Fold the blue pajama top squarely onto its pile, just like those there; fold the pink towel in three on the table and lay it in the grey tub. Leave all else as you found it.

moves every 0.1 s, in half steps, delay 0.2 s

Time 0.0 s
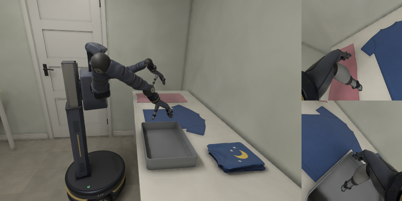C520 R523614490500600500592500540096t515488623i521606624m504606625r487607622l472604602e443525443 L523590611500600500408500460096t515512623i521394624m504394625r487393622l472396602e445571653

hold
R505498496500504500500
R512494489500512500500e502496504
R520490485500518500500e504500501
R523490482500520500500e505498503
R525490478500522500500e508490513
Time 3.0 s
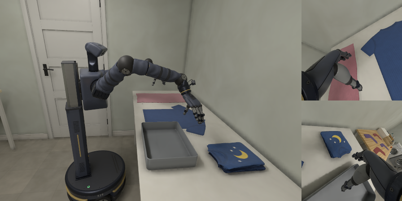C520 R566595454500600500561500420096t515488623i521606624m504606625r487607622l472604602e473528460 L523590611500600500408500460096t515512623i521394624m504394625r487393622l472396602e445571653

R523490482500520500500
R515492489500514500500e519516508
R505496496e506510499
R500500497
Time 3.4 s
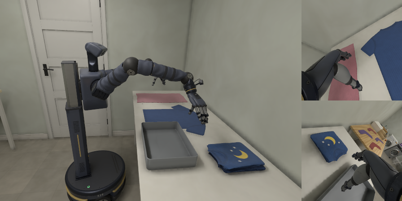C520 R570593451499600500549500413096t515488623i521606624m504606625r487607622l472604602e478531464 L523590611500600500408500460096t515512623i521394624m504394625r487393622l472396602e445571653

hold
hold
R500496500 L500496500
R500488500e500488500 L500488500e500488500
R499478502e500476500 L500478500e499476502
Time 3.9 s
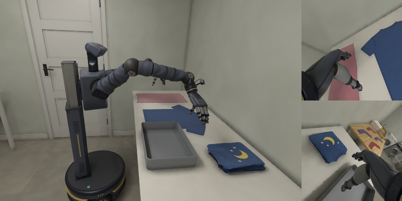C520 R570593451500600500549500413096t515488623i521606624m504606625r487607622l472604602e478531464 L523590611500600500408500460096t515512623i521394624m504394625r487393622l472396602e445571653

R499468502e500464500 L497468500e499466502
R500458500e500458500 L497458500e500460500
R500448500e498454499 L499450502e501454498
R498444499e497454500 L500446500e501450498
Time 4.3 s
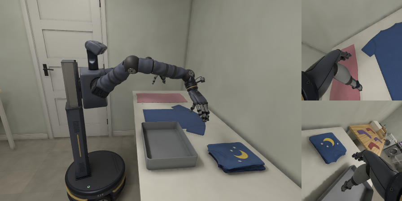C520 R570588451500600500549500413096t515488623i521606624m504606625r487607622l472604602e478524464 L523584611500600500408500460096t515512623i521394624m504394625r487393622l472396602e445564653

R498450499e497456500 L500450500e501454498
R500456500e500458500 L500456500e501458498
R500460500e500458500 L500458500e500458500
R500458500e500458500 L500458500e500456500
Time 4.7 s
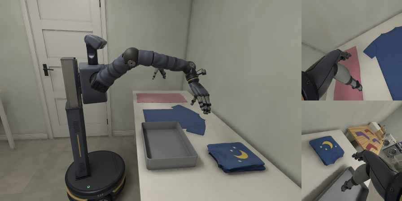C520 R570577450500600500549500413096t515488623i521606624m504606625r487607622l472604602e478515464 L523573611500600500408500460096t515512623i521394624m504394625r487393622l472396602e446554653

R499460502e500458500 L500460500e500458500
R499458502e500458500 L499458502e500458500
R500456500e500458500 L499456502e500458500
R500454500e500456500 L500456500e500458500
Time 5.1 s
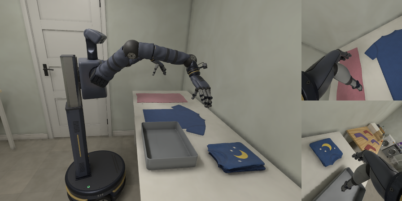C520 R570568451500600500549500413096t515488623i521606624m504606625r487607622l472604602e478506464 L523564611500600500408500460096t515512623i521394624m504394625r487393622l472396602e446545653

R500458500e500456500 L500458500e500456500
R498460499e500456500 L500458500e500458500
R498458499e498456499 L500456500e500456500
R499454502e498456499 L498456499e500456500
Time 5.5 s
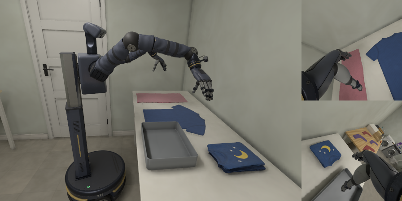C520 R571559451500600500549500413096t515488623i521606624m504606625r487607622l472604602e478496464 L523555611500600500408500460096t515512623i521394624m504394625r487393622l472396602e446536653

R499454502e500456500 L498456499e500456500
R500456500e500456500 L499456502e500458500
R500458500e500456500 L499458502e500458500
R500464500e500458500 L500464500e499460502
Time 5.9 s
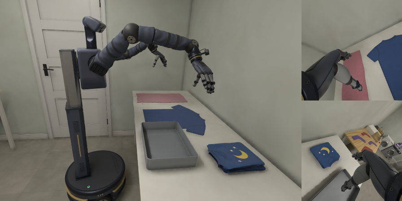C520 R570549451500600500549500413096t515488623i521606624m504606625r487607622l472604602e478487464 L523546611500600500408500460096t515512623i521394624m504394625r487393622l472396602e446526653

R500474500e501466498 L500474500e499468502
R500486500e501480498 L500486500e499482502
hold
hold
